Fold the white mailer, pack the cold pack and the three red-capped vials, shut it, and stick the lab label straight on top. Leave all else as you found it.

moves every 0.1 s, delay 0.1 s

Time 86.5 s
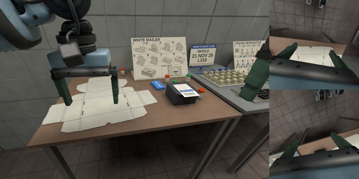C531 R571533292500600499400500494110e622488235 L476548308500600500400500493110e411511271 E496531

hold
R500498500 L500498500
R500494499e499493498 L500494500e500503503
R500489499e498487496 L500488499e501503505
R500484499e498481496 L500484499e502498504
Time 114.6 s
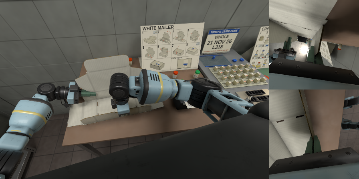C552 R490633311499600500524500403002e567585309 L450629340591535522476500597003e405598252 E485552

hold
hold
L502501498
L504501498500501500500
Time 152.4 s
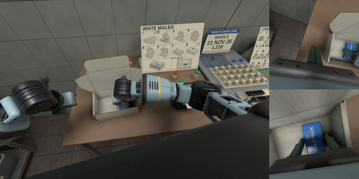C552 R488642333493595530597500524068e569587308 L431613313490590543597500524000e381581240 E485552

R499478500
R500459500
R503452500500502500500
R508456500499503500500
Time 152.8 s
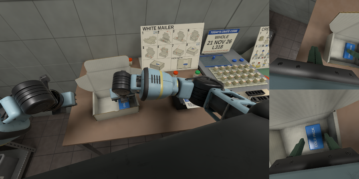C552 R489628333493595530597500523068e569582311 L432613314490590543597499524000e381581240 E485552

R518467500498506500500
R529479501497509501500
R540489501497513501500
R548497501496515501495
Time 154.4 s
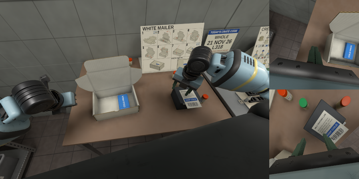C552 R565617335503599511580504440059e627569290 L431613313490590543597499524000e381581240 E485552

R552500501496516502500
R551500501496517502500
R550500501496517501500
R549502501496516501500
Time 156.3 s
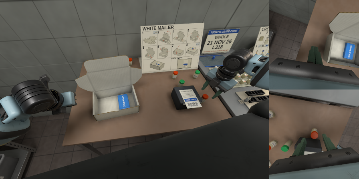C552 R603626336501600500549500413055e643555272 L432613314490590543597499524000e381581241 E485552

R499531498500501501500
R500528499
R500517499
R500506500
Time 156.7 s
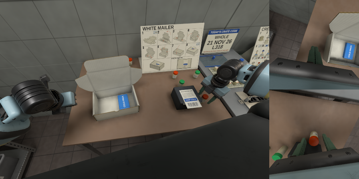C552 R602637335500600500548500412055e642559272 L432613313490590543597500524000e381581240 E485552

hold
R500500500500500500464
hold
hold
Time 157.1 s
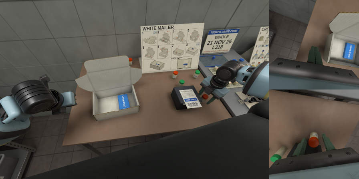C552 R602637335500600500548500412038e642559273 L432613314490590543597500524000e381581241 E485552

hold
hold
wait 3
R500477500
R499454500
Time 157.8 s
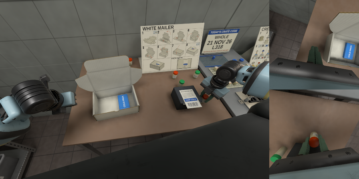C552 R602636335500600499548500412028e642558272 L432613313490590543597500524000e381581240 E485552

R496447499
R490456498500500500500
R478468498500501500500e497497507
R466480497500502500500
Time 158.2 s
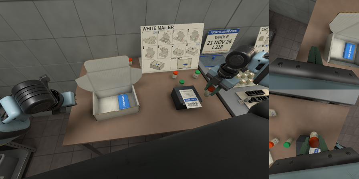C552 R599615335500600501547501412028e643553272 L432613314490590543597500524000e381581241 E485552

R456491496500502500500
R450498496499503500500
R446500495499503500500
R446500495500503500500
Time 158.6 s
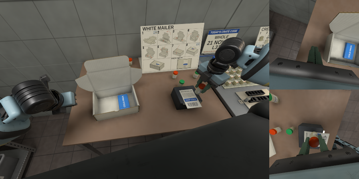C552 R580612333500600500544500410028e635562283 L431613314490590543597500524000e381581241 E485552

R446501495500503500500
R446501495500503501500
R446501495500503501500
R446501495500503500500e462510530
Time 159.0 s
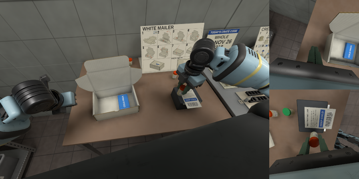C552 R556612331500600500540500408028e620572295 L432613314490590543597500524000e381581241 E485552

R446502496500503500500e461501530
R446502496500503501500e461496528
R446502495500503501500e457500524
R447503495500503500500e455500521
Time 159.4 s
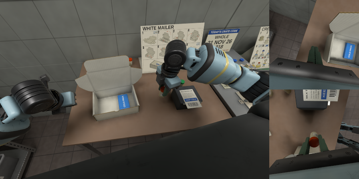C552 R533613328500600500535500407028e603572307 L432613313490590543597500524000e381581241 E485552

R447504495500502500500e454496519
R446504495500502501500e453498516
R446504495500503501500
R446503495500503500500
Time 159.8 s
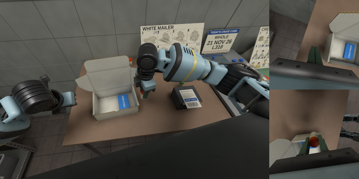C552 R509614326500600500532500405028e582572314 L432613313490590543597500524000e381581241 E485552

R446503495500503500500
R446504495501503501500
R447504495501503501500
R449505495500503500500
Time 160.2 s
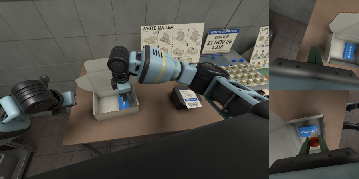C552 R486616324500600500527500404028e559573314 L432613313490590543597500524000e381581241 E485552

R454511496500503500500
R462519497
R478533498500501501500
R492543500
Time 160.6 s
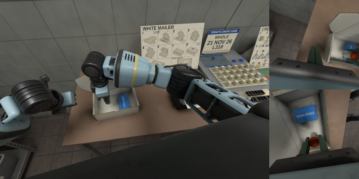C552 R467622322500600500524500403028e543575310 L432613313490590543597500524000e381581241 E485552

R499538501
R501524500
R501511500
hold
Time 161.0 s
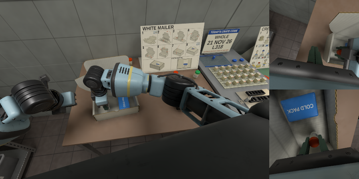C552 R466636322500600500524500403028e542580308 L432613313490590543597500524000e381581240 E485552

hold
hold
R500501500500500500515
hold
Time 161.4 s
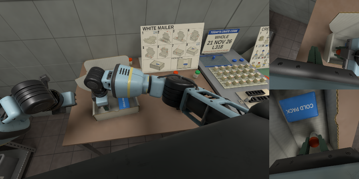C552 R466636322500600500524500403036e542580308 L432613313490590543597500524000e381581241 E485552

R500501500
hold
R501489500e502492504 L500500500
R503470501500501500500
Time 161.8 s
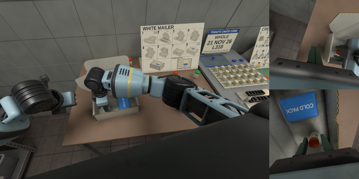C552 R466635322500600500524500403043e542579308 L432613313490590543597499524000e381581240 E485552

R512463504501504501500
R526474507501508503500
R538486511502511504500
R545493514502514505500
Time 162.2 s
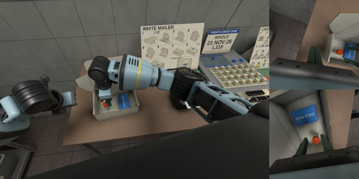C552 R477623325496600502513503401043e555576313 L431613313490590543597499524000e381581240 E485552

R548495514503515506504
R548496514503514506500
R548495514502514506500e554500496
R549496515502515506500
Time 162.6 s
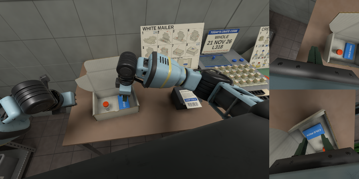C552 R497621331488599508491507401047e579578312 L431613313490590543597499524000e381581240 E485552

R548496515503515506500
R548496515502514505500
R548495516502514505504
R546496518503515506500
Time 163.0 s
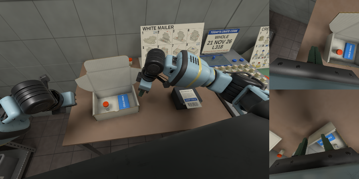C552 R518619338482597515468509406050e601577306 L432613313490590543597499524000e381581240 E485552

R545497522503515506500
R543498526503515506500
R541498528503514506500
R539498531502515506500e524489486
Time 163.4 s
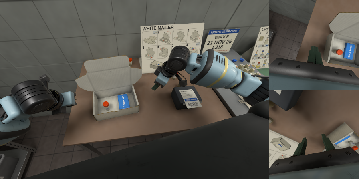C552 R537618349477594524447509415051e616574298 L432613313490590543597499524000e381581240 E485552

R537499534502515506505
R536500536503515506500
R535501537503515506500
R534499539503515506500
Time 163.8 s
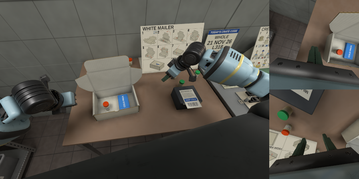C552 R553618365475591533429506430056e622571294 L431613313490590543597499524000e381581240 E485552

R534500539503515506500
R535500539503515506500
R531506534503513505500
R523517526502510503500
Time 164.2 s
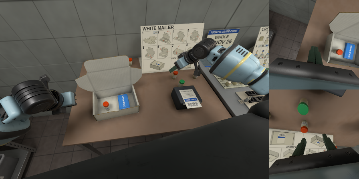C552 R567619381475587542415501447056e622572293 L431613314490590543597500524000e381581241 E485552

R513520515501506502500
R505511506
hold
hold
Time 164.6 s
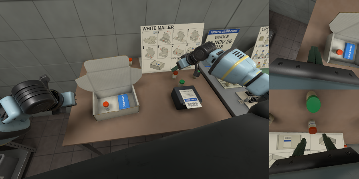C552 R571624385476587544412500452056e621574294 L431613314490590543597500524000e381581240 E485552

hold
R501512499
R502524497
R501529498
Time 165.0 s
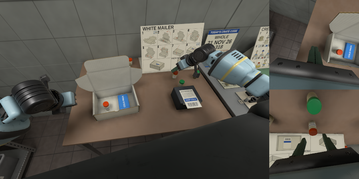C552 R571629385476587544412500452056e621576293 L432613314490590543597499524000e381581240 E485552

R500527500e497507499
R499517500
R500506500
hold
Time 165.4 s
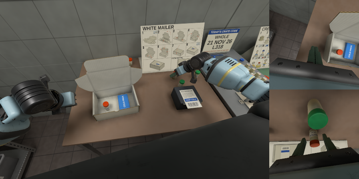C552 R571636384476587544412500452056e620577293 L432613313490590543597499524000e381581240 E485552

R500500499500500499464
hold
hold
hold
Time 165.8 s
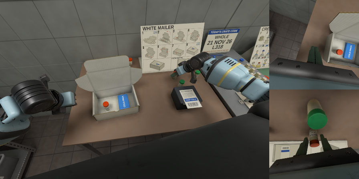C552 R571636384476587544412501452029e620577293 L432613313490590543597499524000e381581240 E485552

hold
hold
hold
R500500500500500500490
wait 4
R492484494
R482470487
